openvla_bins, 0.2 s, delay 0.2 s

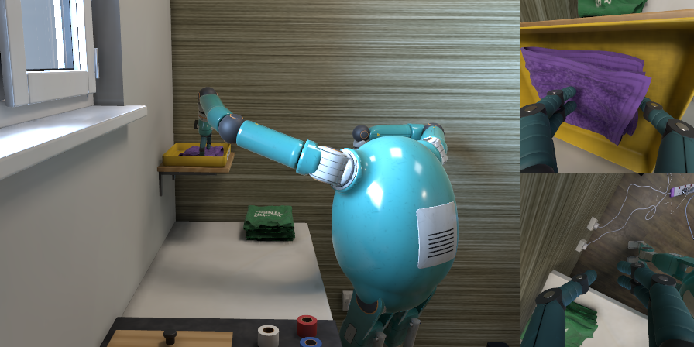R 411 66 2130, -1 98 21, 56 18 -81, 29, tips 0 -24 145, 12 22 147, -12 22 147. L -221 -83 1987, -12 84 52, -5 52 -85, 88, tips 0 53 146, 12 -52 147, -12 -53 147. Base. Camera 702, 1 -98 -21

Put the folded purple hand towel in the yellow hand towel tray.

128 128 128 128 128 128 59 128 128 128 128 128 128 128 128 128 128 127 127 125 128 130 185 128 129 128 128 128 128 128 128 128 128 128 128
